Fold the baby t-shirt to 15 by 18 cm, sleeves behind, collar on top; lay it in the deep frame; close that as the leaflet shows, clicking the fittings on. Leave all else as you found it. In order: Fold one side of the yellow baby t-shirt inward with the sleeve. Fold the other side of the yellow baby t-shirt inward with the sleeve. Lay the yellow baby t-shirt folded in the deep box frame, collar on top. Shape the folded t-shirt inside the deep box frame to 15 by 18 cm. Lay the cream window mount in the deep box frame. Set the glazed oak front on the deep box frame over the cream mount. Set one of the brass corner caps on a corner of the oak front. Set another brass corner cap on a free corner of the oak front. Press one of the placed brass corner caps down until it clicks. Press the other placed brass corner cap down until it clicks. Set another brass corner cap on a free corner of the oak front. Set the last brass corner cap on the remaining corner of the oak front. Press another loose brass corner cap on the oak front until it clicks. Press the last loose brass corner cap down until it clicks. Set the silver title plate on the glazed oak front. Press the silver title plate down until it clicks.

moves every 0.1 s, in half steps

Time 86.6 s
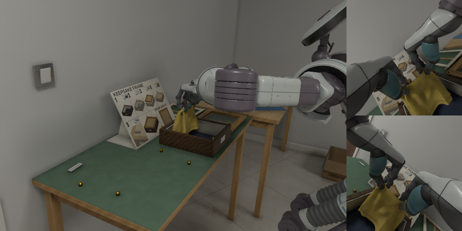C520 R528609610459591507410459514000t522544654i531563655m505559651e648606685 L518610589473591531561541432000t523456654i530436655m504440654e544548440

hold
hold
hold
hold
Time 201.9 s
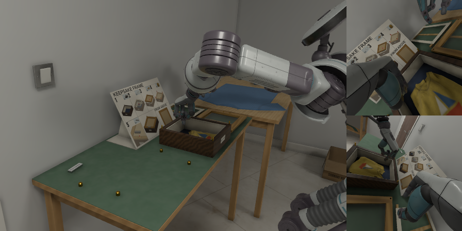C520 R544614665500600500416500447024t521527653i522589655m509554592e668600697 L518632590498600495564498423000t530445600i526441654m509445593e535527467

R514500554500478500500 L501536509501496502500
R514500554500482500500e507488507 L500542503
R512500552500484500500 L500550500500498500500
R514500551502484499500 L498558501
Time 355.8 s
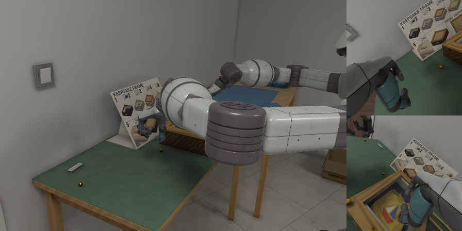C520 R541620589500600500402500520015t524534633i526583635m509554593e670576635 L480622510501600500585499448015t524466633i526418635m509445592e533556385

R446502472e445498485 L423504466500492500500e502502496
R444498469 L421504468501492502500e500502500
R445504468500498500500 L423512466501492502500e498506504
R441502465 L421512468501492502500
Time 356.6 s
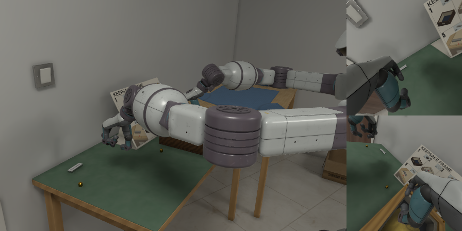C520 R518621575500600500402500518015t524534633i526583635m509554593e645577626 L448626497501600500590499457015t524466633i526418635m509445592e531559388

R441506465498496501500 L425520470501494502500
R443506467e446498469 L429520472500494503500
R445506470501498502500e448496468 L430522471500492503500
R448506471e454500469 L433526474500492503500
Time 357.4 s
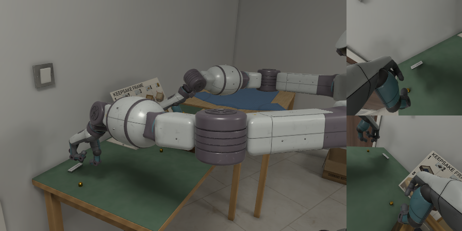C520 R497627564500600500401500516015t524534633i526583635m509554593e625579612 L421638486501600500594499465015t524466633i526418635m509445592e528565399

R461554483 L452562480500496503500
R475538488 L470544489
R490514497 L489518495
hold
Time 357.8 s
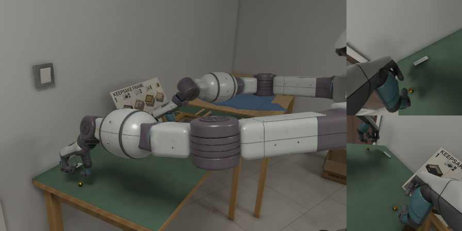C520 R491635561500600500401501516015t524534633i526583635m509554593e621583608 L414647483501600500594499467015t524466633i526418635m509445592e527570404

hold
L500498500500498500500
hold
hold
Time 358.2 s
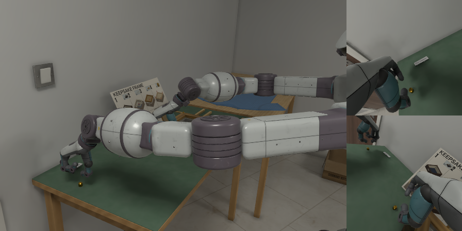C520 R491634561500600500401500516015t524534633i526583635m509554593e621583608 L415647483500600500595500468015t524466633i526418635m509445592e527570404

hold
hold
hold
hold
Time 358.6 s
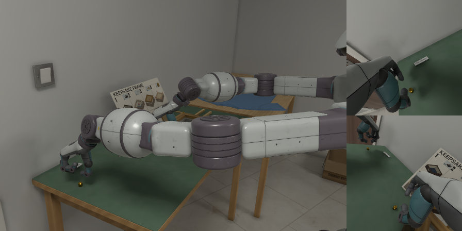C520 R491634561500600500401500516015t524534633i526583635m509554593e621583608 L415647483500600500595500468015t524466633i526418635m509445592e527570404

R498514501500506500500 L503504500
R498528504500514500500 L506508501
R501536504500520500500e495512493 L507512500
R499534506500520500500 L504512499
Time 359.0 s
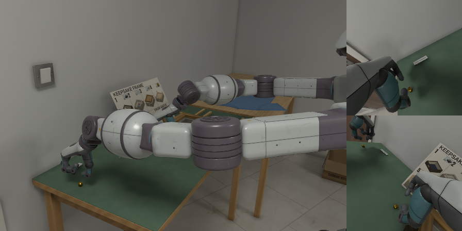C520 R491639562500600500403500524015t524534633i526583635m509554593e621585607 L415648483500600500595500468015t524466633i526418635m509445592e527570403

R500534503500516500500 L503510500500502500500
R500536500500512500500 L503512500
R500536500 L501514502
R500536500 L500516500
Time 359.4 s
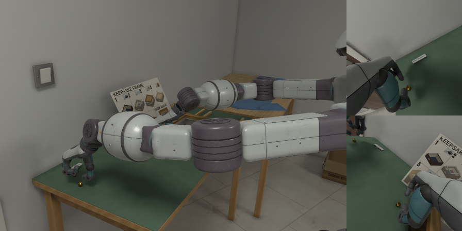C520 R491646562500600499405500532015t524534633i526583635m509554593e620589606 L416651483500600500594500467015t524466633i526418635m509445592e527571403

R500534500 L500516500
R500536500e500510497 L500522500
R500536500 L500528500
R500532500 L500532500e499508508
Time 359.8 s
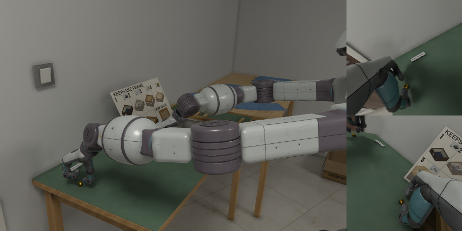C520 R491652562500600500405500532015t524534633i526583635m509554593e620592605 L416654483500600500594500467015t524466633i526418635m509445592e527573404

R500522500 L499522498
hold
hold
hold
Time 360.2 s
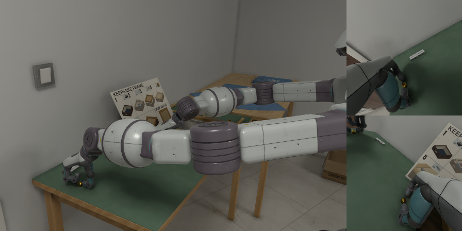C520 R491656562500600500405500532015t524534633i526583635m509554593e620593605 L416658483500600500594500467015t524466633i526418635m509445592e527574404

hold
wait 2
L500502500
L500504500
hold
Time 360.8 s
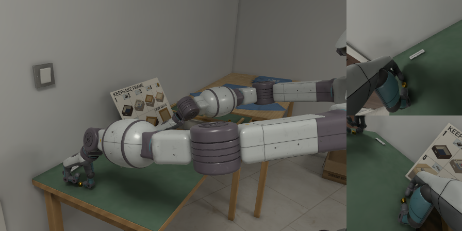C520 R491656562500600500405500532015t524534633i526583635m509554593e621593605 L416658483500600500594500467015t524466633i526418635m509445592e527574404

L500504500
L500504500
L500506500
hold
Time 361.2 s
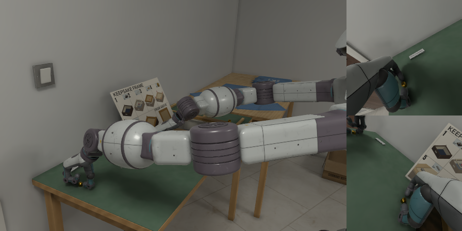C520 R491656562500600500405500532015t524534633i526583635m509554593e621593605 L416659483500600500594500467015t524466633i526418635m509445592e527574405

L500504500
L500504500
L500506500
L500506500
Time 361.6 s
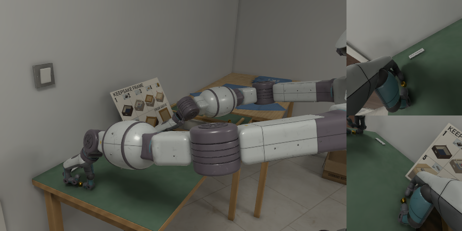C520 R491656562500600500405500532015t524534633i526583635m509554593e620593605 L416660483500600500594500467015t524466633i526418635m509445592e527575405

L500506500
L500500500i500499501
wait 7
R500502500 Li499499501
R500504500
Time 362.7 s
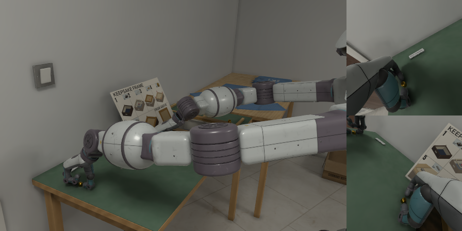C520 R491656562500600500405500532015t524534633i526583635m509554593e621593605 L416659483500600500594500467015t524466633i526417635m509445592e527575405

R500506500
R500506500 L500502500
R500506500
R500506500
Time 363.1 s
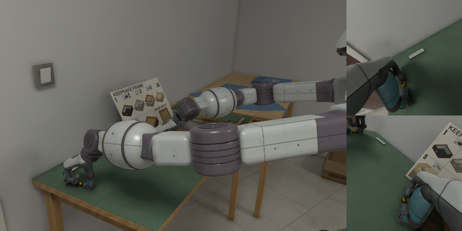C520 R491657562500600500405500532015t524534633i526583635m509554593e621594605 L416659483500600500594500467015t524466633i526417635m509445592e527575405

hold
R498504501
R498504501
R500506500
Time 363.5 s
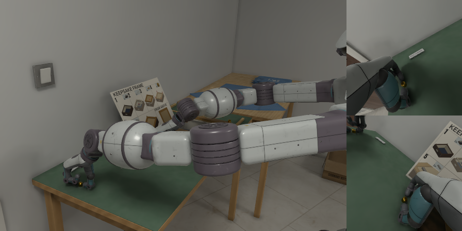C520 R491657563500600500405500532015t524534633i526583635m509554593e621594605 L416659483500600500594500467015t524466633i526417635m509445592e527575405

R500506500
R500500500i500499500 L500500500
Ri500499501
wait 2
Li500499500
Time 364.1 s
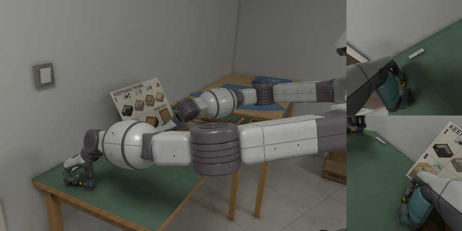C520 R491657562500600500405500532014t524534633i526582635m509554593e621594605 L416659483500600500594500467015t524467633i526417635m509445592e527575405

Li500500499
Ri500501500
R499502498
R499502496
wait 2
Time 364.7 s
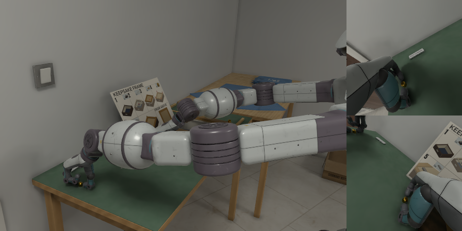C520 R491657562500600500405500532015t524534633i526583635m509554593e620594604 L416659483500600500594500467015t524467633i526417635m509445592e527575405

hold
Rt500502500i500498500
Rt500505500i500495500
hold
Ri500495500
Ri500495500
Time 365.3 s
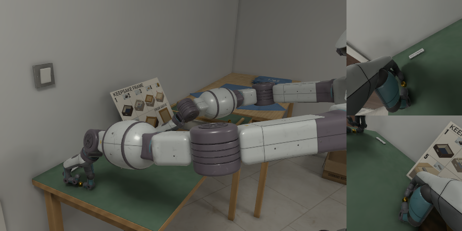C520 R491658562500600500405500532007t524538633i526577635m509554593e620594604 L416659483500600500594500467015t524467633i526417635m509445592e527575405

hold
Rt500501500i500495500
Rt500503500i500496500
Ri500496500
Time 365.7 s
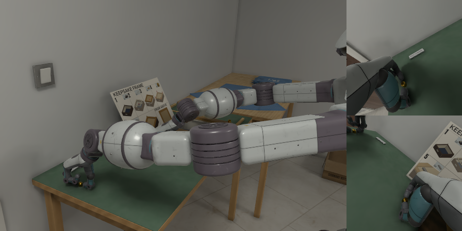C520 R491657562500600500405500532004t524539633i527573635m509554593e620594604 L416659483500600500594500467015t524467633i526417635m509445592e527575405

Rt500500499i500499500
R500502500t501502498i501498498m500500497
Rt501504498i501497498m500499496
hold
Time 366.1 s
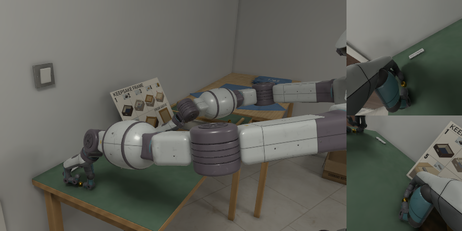C520 R491658562500600500405500532003t524540632i527572635m509554590e620594604 L416659483500600500594500467015t524467633i526417635m509445592e527575405

Rt500505499i500496499m500500496
R500502500m500500496
Rm500500496
Rt501504499i501495499m500500496
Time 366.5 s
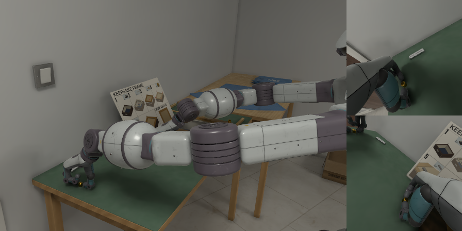C520 R491658562500600500405500532002t524540633i527572635m509554585e620594604 L416659483500600500594500467015t524467633i526417635m509445593e527575405

Rm500500496
hold
R500504500m500500496
hold
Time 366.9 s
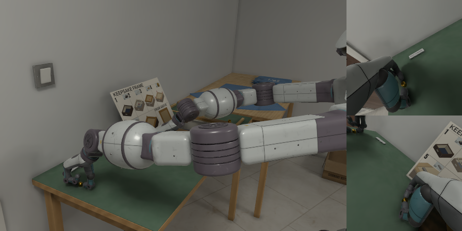C520 R491658562500600500405500532002t524540633i527571635m509554581e620594604 L416659483500600500594500467015t524467633i526417635m509445593e527575405

hold
Rt501505498m500502499
hold
R500502500
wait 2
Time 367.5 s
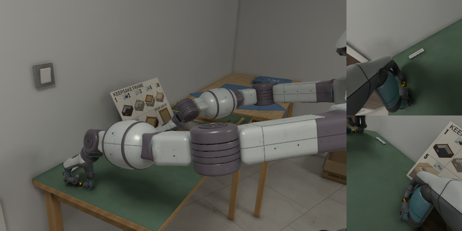C520 R491658562500600500405500532003t524540633i527571635m509556579e620594604 L416659483500600500594500467015t524467633i526417635m509445592e527575405

R500504500
hold
hold
R500502500
hold
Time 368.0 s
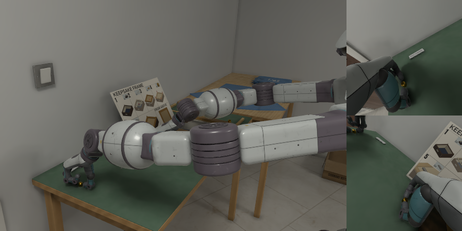C520 R491658562500600500405500532003t524540633i527571635m509556579e620594604 L416659483500600500594500467015t524467633i526417635m509445592e527575405

hold
Lt500497500i500502500
Lt500495500i500504500
Li500504500
Li500504500
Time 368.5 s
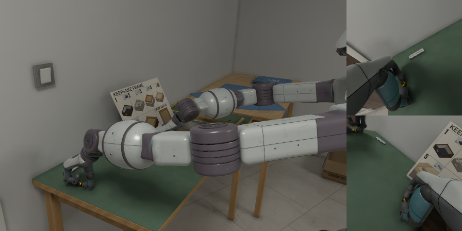C520 R491658562500600500405500532003t524540633i527571635m509556579e620594604 L416659483500600500594500467010t524463633i526420635m509445592e527575405

Li500504500
Lt500499500i500504500
Lt500498500i500505500
Lt500497500i500505500
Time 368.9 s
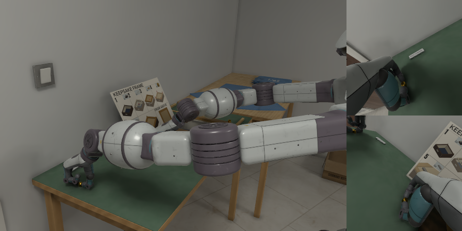C520 R491658562500600500405500532003t524540633i527571635m509556579e620594604 L416659483500600500594500467006t524461633i527425635m509445592e527575405

Lt500496500i500505500
L500502500t500501500i500500499
Lt500499499i500501499m500500499
L500504500t501496498i501503498m500501496
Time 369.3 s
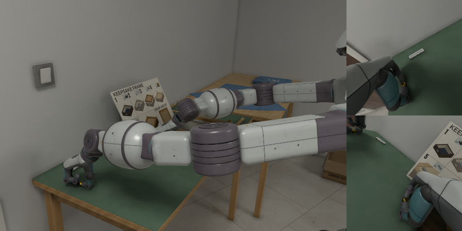C520 R491658562500600500405500532003t524540633i527571635m509556579e620594604 L416659483500600500594500467004t524461634i527426635m509445592e527575405

L498504501
L498504501t501495498i501505498m500500496
L500506500m500500496
Lm500500496
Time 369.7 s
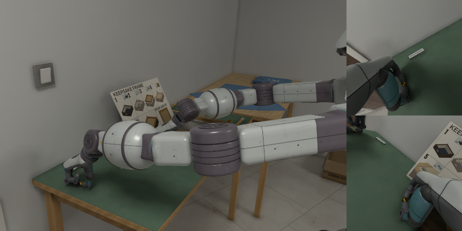C520 R491658562500600500405500532003t524540633i527571635m509556579e620594604 L416660483500600500594500467002t524459633i527428634m509446587e527575405

L500504500m500500496
Lm500500496
hold
Lm500500496
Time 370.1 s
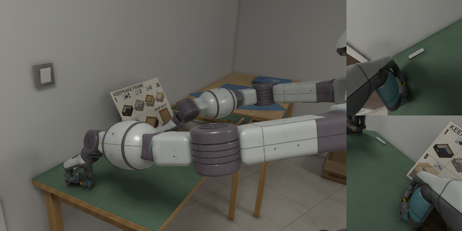C520 R491658562500600500405500532003t524540633i527571635m509556579e620594604 L416660483500600500594500467002t524459633i527428634m509446582e527575405

hold
hold
Lm500499498
hold
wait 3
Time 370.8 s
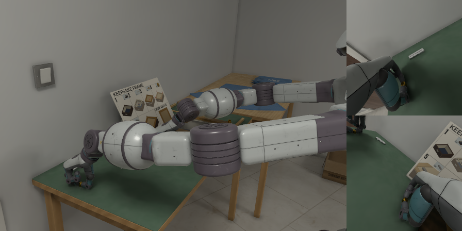C520 R491658562500600500405500532003t524540633i527571635m509556579e620594604 L416660483500600500594500467003t524459633i527428634m509445578e527575405

L500506500
hold
L500504500
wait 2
R500496500 L500496500
R500488500 L499488498
R498480501 L499482498
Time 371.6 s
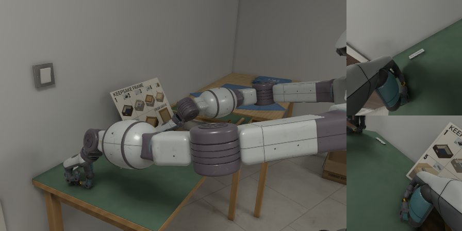C520 R491656562500600500405500532003t524540633i527572636m509556579e620594605 L416658483500600500594500467003t524459633i527428635m509445578e527575404

R500478500 L500478500
R500478500 L501478502
R500482500 L500480500
R499488498
